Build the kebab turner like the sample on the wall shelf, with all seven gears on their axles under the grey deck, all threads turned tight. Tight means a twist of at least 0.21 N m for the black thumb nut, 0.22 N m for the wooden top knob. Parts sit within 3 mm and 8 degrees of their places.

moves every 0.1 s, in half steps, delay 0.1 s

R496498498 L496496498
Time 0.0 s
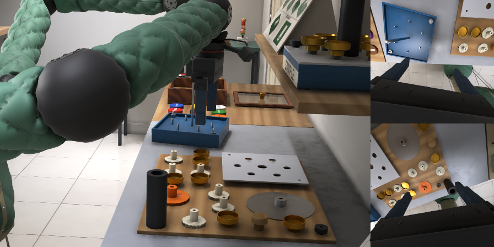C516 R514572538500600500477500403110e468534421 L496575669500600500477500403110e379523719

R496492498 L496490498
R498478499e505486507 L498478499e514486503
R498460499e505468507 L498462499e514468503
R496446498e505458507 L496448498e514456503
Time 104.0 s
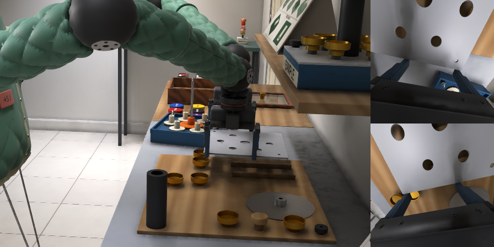C516 R530610592500600498600500491110e462512494 L535610652500600502400500509110e471525757

R445440578504504499500 L451440555496504501500e454494557
R448436581504504499500 L454436555496504499500e452494557
R453434579504504499500 L458436556496504499500e453496553
R454434582506504499500 L460434556496504501500e451498553
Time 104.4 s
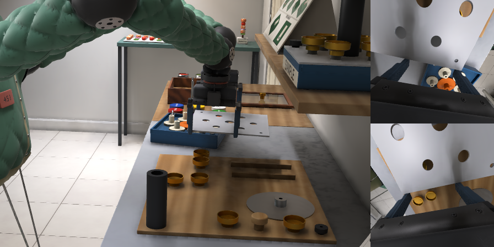C516 R519598607499600498599501487110e462504502 L527598666500600502401500513110e459522770

R458434582506504499500 L462434557496504501500e451500549
R460436583 L464436559e450504549
R462438583505504497500 L464440559496502499500e450506545
R459440587 L465440563498504500500e448510546
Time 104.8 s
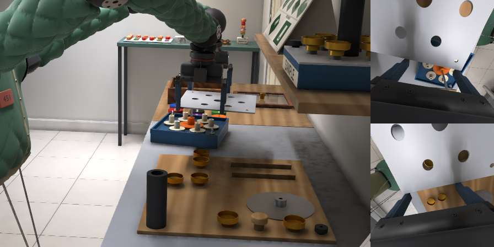C516 R511587622499600498599501485110e462496511 L520586681501600502401500515110e446522782

R461442589505504497500e504462572 L465442565498504502500e448512544
R463448591504504499500e491440590 L467448568496504501500e448518544
R464452595e479422604 L466452569e446522544
R463458599507504497500e471422613 L467458576496502501500e446526544
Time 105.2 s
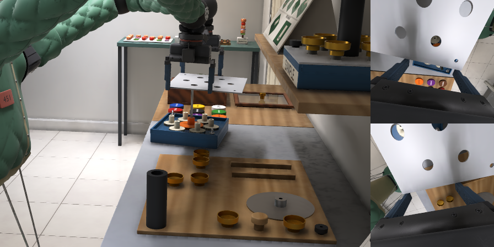C516 R504577639498600498598501482110e459482528 L514577698501600502402500518110e432525793

R465464600e469432615 L469464576498504502500e447528540
R467472602505504497500e470442621 L469474576498504502500e447534538
R467482600505504497500e472454623 L471482576498504502500e448538536
R471492592505504497500e475464615 L475494569e454538533
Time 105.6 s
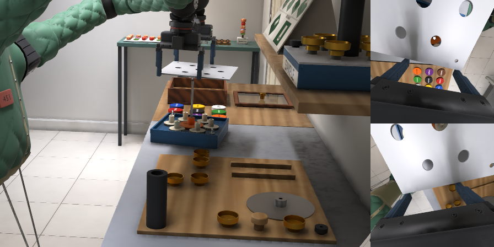C516 R496572658498600498598502478110e450468551 L509572716501600502402501522110e419532803

R477502579505504495500e479476602 L479504555496504501500e463536526
R485510556e489490577 L485512532
R490516537507502495500e497500558 L490516515497502504500
R497508520e502504535 L494508497
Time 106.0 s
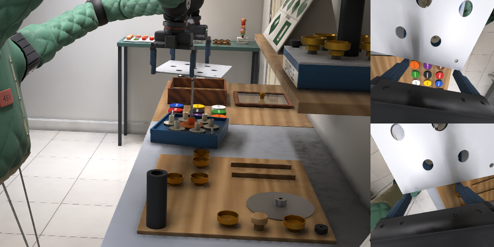C516 R492576669498600498597501476110e446463565 L507575727501600502403501524110e412538807

R500500512505500497500 L494500489
hold
hold
R498492510503500492500 L494496489494500499500
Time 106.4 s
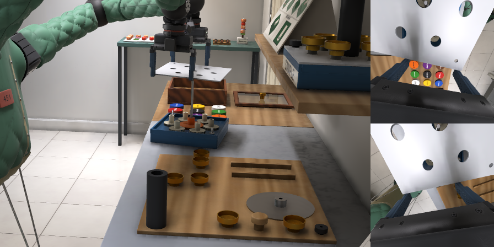C516 R492577669498600498597502476110e446463567 L506576727500600502403500524110e411538807

R498492510502500490500 L492496487494498497500
R499492508502498490500e492496527 L492496487494498497500
Re494496525 L492496487494498497500
R501494508
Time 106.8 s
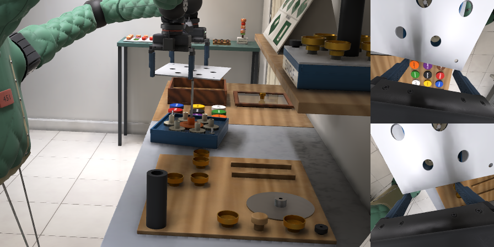C516 R492576669501600497597498477110e442461569 L506577727504600501403503524110e410540808

R501494508503500494500
L496496487496500499500
hold
hold
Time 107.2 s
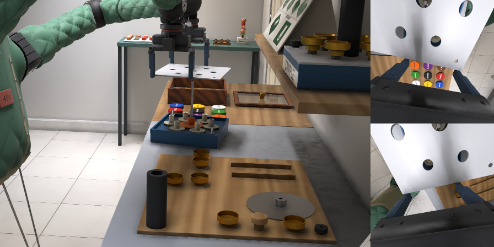C516 R492577669502600496597497477110e442460570 L506577727504600500403504524110e409540808

R500510510 L494508487
R501530508507500497500 L496528487
R503554509e525524532 L496554487
R503570509e523526546 L496570487
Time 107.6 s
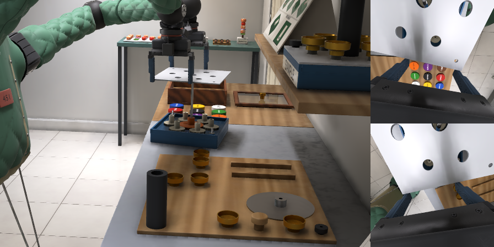C516 R492583669502600497597497477110e444462572 L506583727504600501403504524110e409542809

R500584510e525530559 L494586489
R498586510e525532561 L494590489
R500584510e525532561 L494584487
R501576508e525534557 L494576485498500502500
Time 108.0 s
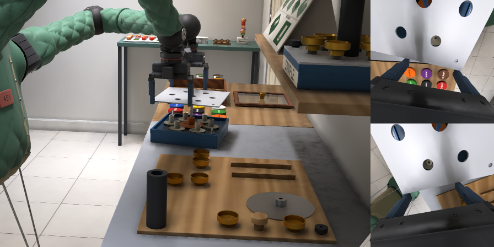C516 R492602669502600497597497477110e447466582 L506602727504600500403504524110e409548810

R499558508e521530548 L494560485
R501538508e516524539 L494540487
R500516510 L494516487
hold
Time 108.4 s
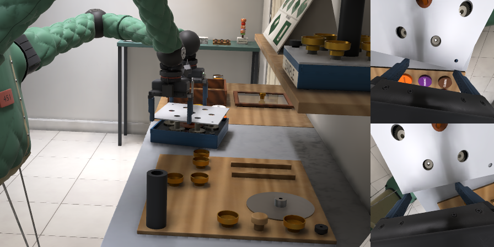C516 R492613669502600497597498476110e449469588 L506613727504600501403504524110e410549810

hold
hold
hold
R504500511 L496502489496498501500
R504506511503498494500 L496508489
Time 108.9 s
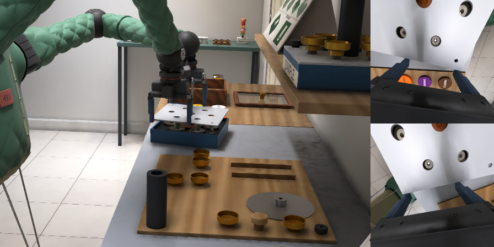C516 R492613669502600497597498476110e449470588 L506613727504600501403504524110e409550810

R502508511 L496510489
R500506510 L494510489
R500508510 L494510487
R503508509 L496508487
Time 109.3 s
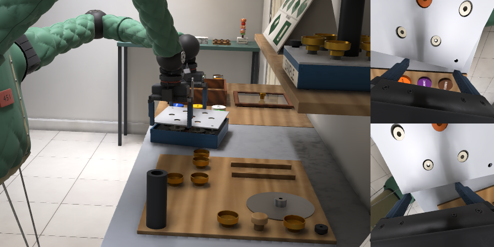C516 R492616669502600497597497477110e450471591 L506616727505600501403504523110e409551810

L496504487
R502496511
hold
hold
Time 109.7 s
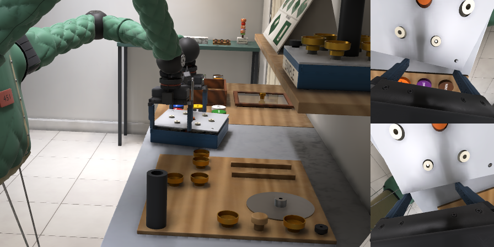C516 R492618669502600497597497477110e450471591 L506618727505600501403504524110e410551810

R502496511 L494498487
R502502511 L496504487
R502504511 L496506487
R501504508 L496506489
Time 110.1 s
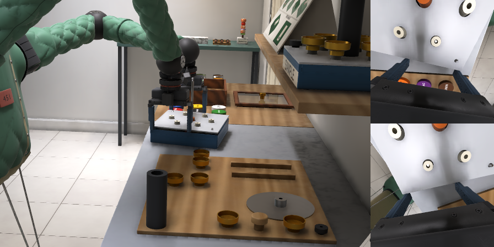C516 R493619669502600497597497477110e451472592 L506619727505600501403504524110e410551810

R499500504 L495502493
R498500500 L496498497
hold
hold
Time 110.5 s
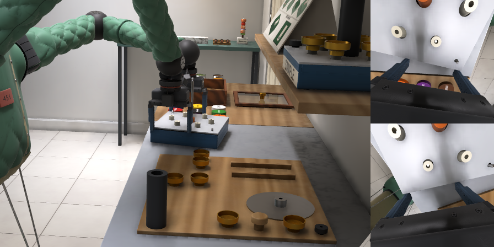C516 R493619669503600498597497477110e450472591 L506620727504600500403504523110e410552810

hold
R497498493 L499492504
R496490487 L500486510
R496470485 L500466510e496494501
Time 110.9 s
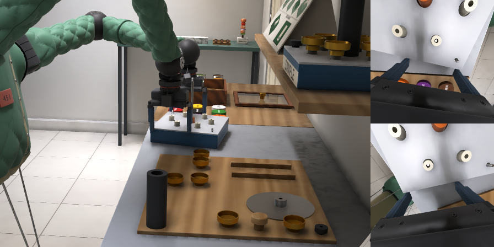C516 R492619668504600499597496477110e450471591 L507619728504600499403504523110e409552810

R496450489 L499450506e498490500
R497460493 L498460502500500498500e500490498
hold
hold
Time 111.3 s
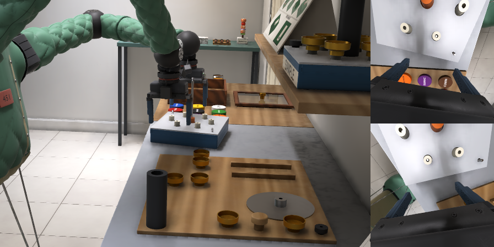C516 R492612667504600499597496477110e447468587 L506612729505600499403505523110e407550811

hold
hold
R496496497
L497494495
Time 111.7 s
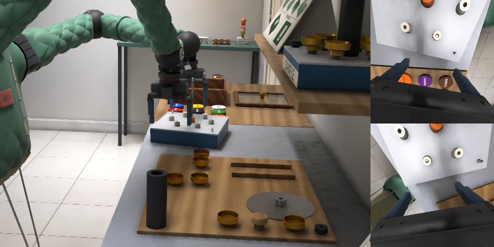C516 R492613667504600498597496477110e447468587 L507613730504600499403505523110e408550811

R497496495 L497494493
hold
hold
hold
R496498487503492505460 L492486511495496507500
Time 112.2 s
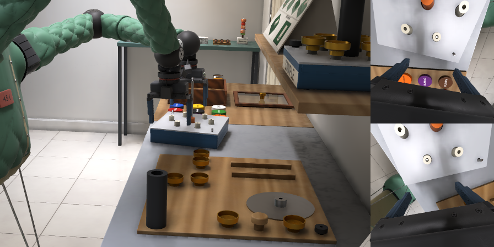C516 R492612667504600498597496477110e447468587 L507613729504600499403505523110e408550811

R494498473505482509460 L485474528490490513500
R498498453507472507460 L480458547482482511500
R499498443508466501500 L476444561477478506500
R498498441506464499500 L472436572473478502500
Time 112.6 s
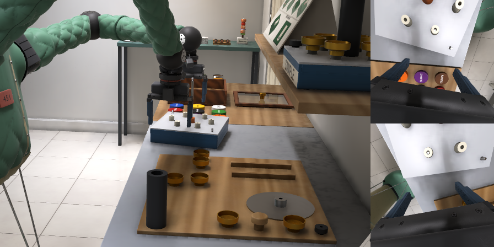C516 R492613660500600503600500492110e452470573 L504607736498599490401500514110e398555814

R498498437506462501500 L471432578473478502500
R500498437506462501460 L473436577473478502500
R503498432506462501476 L478436571474476500500
R501498433506462501500 L480442562474476498500
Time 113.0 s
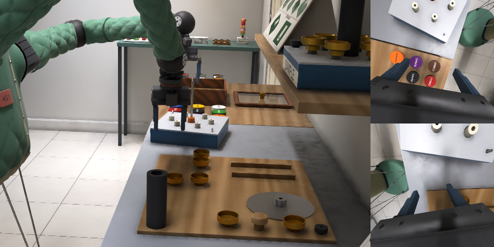C516 R492613647498600507598500519066e456474553 L499594753501595470400500497110e382565817

R499498433506462503500 L481448554474478498500
R498498435506462503500 L486466534478482498500
R499498433506462503500 L493478521484486497500
R499498431506462503500 L497488506
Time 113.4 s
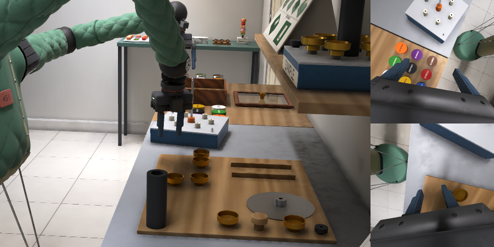C516 R492613633494599510589500546046e458481532 L496585763508589454402500482110e373571818

R499498431506462503500 L498494500498498500500
R499496431505462505500
R497496433505462505500
R499496433503462505500
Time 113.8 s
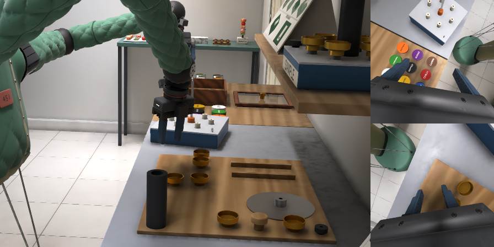C516 R493613619488599512573500568046e458490512 L496584763509588453402500480110e373571818

R497498431503462505500
R499498433503462505500
R497498431503462505500
R499496431503462507500
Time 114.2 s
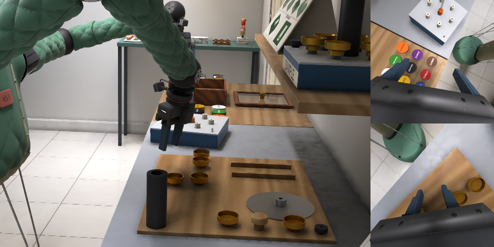C516 R493613605482598511551500586046e455499496 L496584763509588453402500481110e372571818

R499496431503462507500
R499498429503462507500e491534458
R497498431501462506500e494546452
R497496431501462506500e495562446
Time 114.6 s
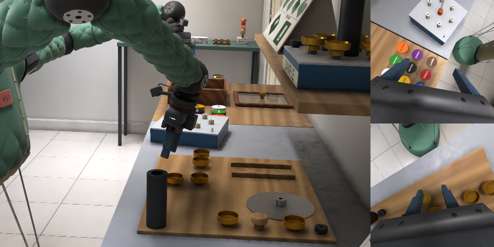C516 R493612591475596507525500597046e452507484 L496584763509588453402500481110e372571818

R499500429501462506500e493556454
R499500429499462506500
R499498431499462506500
R497498433499462506500
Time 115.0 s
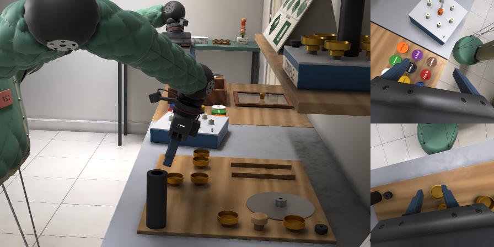C516 R493613576469595499497500600046e448515474 L496584763509588453402500481110e373571818

R499500431499462506500
R499502431497462508500e492510485 L498496498
R499502433497462508500
R496504437497462506500e495522483
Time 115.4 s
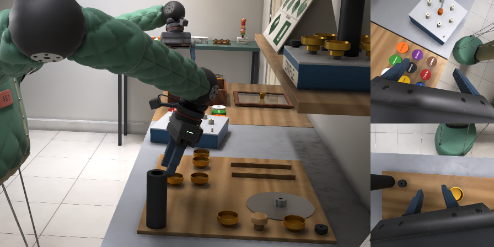C516 R493613562466594489470500595046e444517469 L496584763509588453402500481110e373571818

R496508437497460506500e494546473
R496510439497462506500e494544475
R498512441495462505500
R497514447495462505500
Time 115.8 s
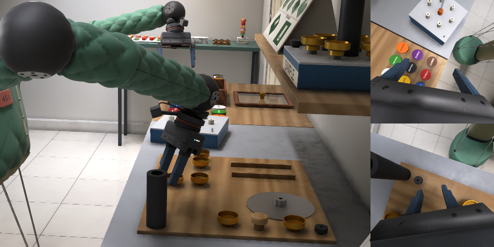C516 R493615549467592478445500583046e441525463 L496584763509588453402500481110e373571818

R494516452495464505500
R492518464495470503500
R494516477498478502500
R496508489
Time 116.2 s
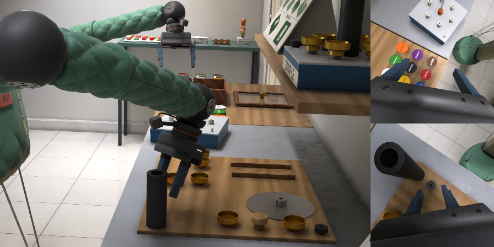C516 R492619541470590468426500568046e439527461 L496584763509588453402500481110e372571818

R497500495500496500500
hold
hold
hold
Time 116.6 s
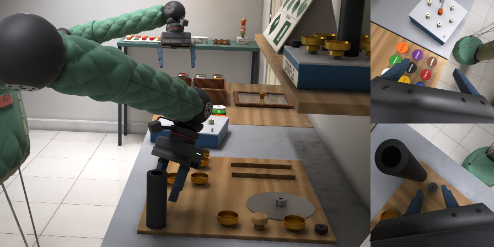C516 R492620540471590467424500565046e439527461 L496584763509588453402500481110e373571818

hold
R500500498
R500500500
R500500500
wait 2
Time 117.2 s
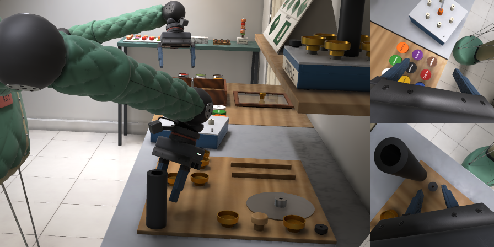C516 R492620540471590467424500565046e439527461 L496584763509588453402500481110e373571818

hold
R493512495
R487526492
R486532490e506514499
R488528488e506510501
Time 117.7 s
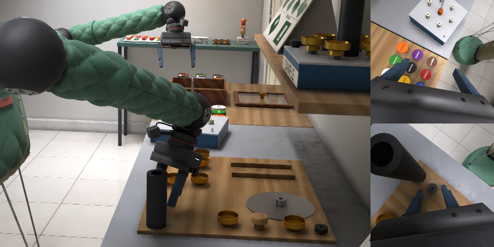C516 R490625539471590467424500565046e439529460 L496584763509588453402500481110e373571818

R493516491500500498500
hold
R498498500
hold
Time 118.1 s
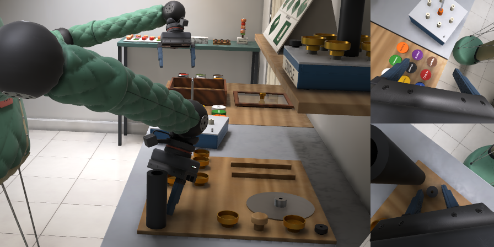C516 R490627538472590467424501565046e439530459 L496584763509588453402500481110e372571818

R498498498500500500468
R498498498
hold
hold
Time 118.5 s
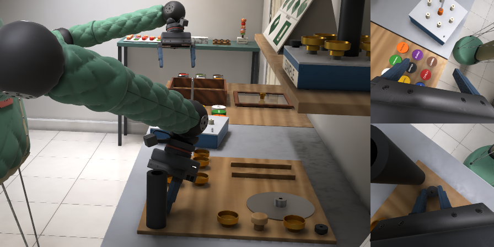C516 R490627538472590467424500565027e439530459 L496584763509588453402500481110e373571818

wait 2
R497478504502502498500
R497458516
R497444546505506497500
R494448576505508497500e538470543
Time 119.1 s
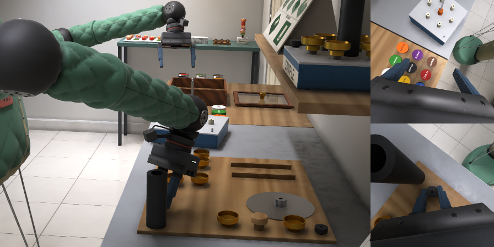C516 R490622541472591468425500566027e439527460 L496584763509588453402500481110e372571818

R494454596505510497500e551466559
R495462605505510497500e556472564
R495470607505510497500e558478566
R493472604505508497500e557480570
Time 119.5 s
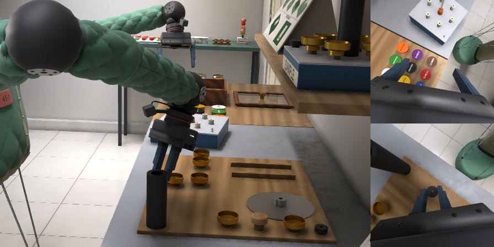C516 R489613561473592473430500571027e449520472 L496585763509588453402500481110e373571818

R491476604505508495500e555482572
R491476606505508495500e555484576
R492478608505510497500e556482582
R494478609505510497500e553484584
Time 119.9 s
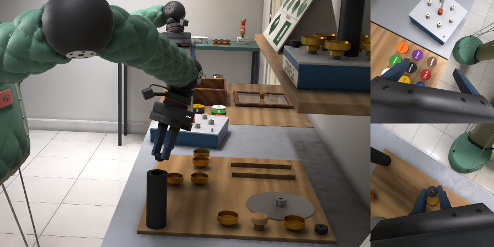C516 R488608584474594477434501575027e459515488 L496584763509588453402500481110e373571818

R493480606505508497500e551488585
R490480608505508497500e548488589
R493482606505508497500e546490593
R492480608505508495500
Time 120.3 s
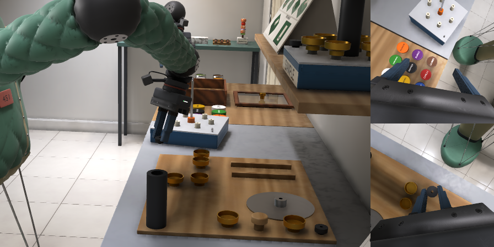C516 R487604607475595481439500579027e468511505 L496584763509588453402500481110e373571818

R493480606503508494500
R493482606503510496500
R492482608503510496500e534494601
R493482606505508497500e528492600
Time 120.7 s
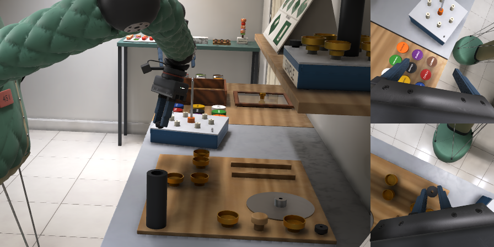C516 R485601631476596483444501583027e475509524 L496584763509588453402500481110e373571818

R493482606505508497500
R492484608503508496500
R492486608503508496500
R494488609503508496500
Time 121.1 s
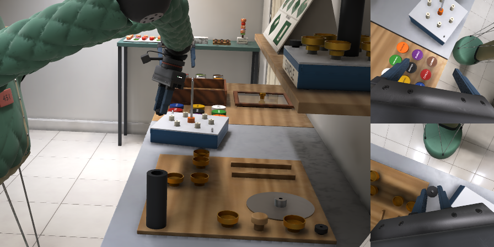C516 R484598654478597486449501586027e479507544 L496584763509588453402500481110e373571818

R495490607502508498500e513508607
R496492609500508500500e510510613
R499496607500508500500e510520613
R501500606500510502500e510528613
